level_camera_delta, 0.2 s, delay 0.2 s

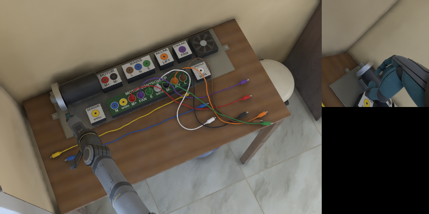R -294 1286 418, -19 93 33, -51 -38 77, 11, tips 14 23 91, 14 56 91, 6 37 62. Base. Camera 1424, -1 94 35, 100 1 0

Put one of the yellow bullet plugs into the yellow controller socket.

R456536465465498519500t499500500i500500500m500500499 B500500500
